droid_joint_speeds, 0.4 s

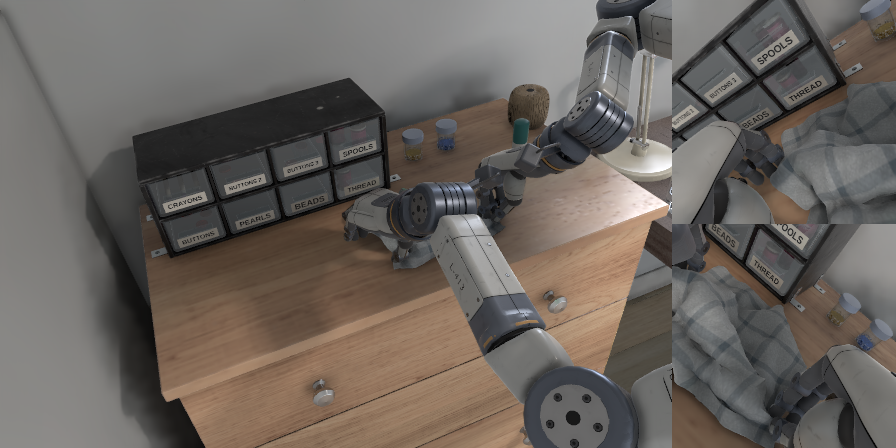R joints 80 64 -99 143 35 -98 123, 369 -212 21, 12 7 -99, 76 -65 5, 0, tips 15 44 122, 20 55 126, 4 50 124, -13 48 122, -28 50 109. L joints 58 8 -64 81 37 -54 25, 529 -127 22, 17 -19 -97, -73 64 -25, 53, tips 15 -15 124, 21 -83 125, 4 -83 125, -12 -84 122, -26 -82 111. Torso joints 623. Camera 386 472 558, 26 -74 -62, -96 -24 -12

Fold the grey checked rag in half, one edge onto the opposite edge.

[0.00, 0.00, 0.00, 0.00, 0.00, 0.00, 0.00, 1.00, 0.000, 0.000, 0.000, 0.000, 0.000, 0.000, 0.000, 0.000, 0.000, 0.000, 0.000, 0.000, 0.000, 0.000, 0.000, 0.26, -0.29, -0.01, -0.51, 0.36, -0.34, -0.25, 0.30, 0.000, 0.013, 0.001, 0.000, -0.003, 0.001, 0.000, -0.002, 0.000, 0.000, 0.000, 0.000, 0.000, -0.004, 0.000, 0.000]
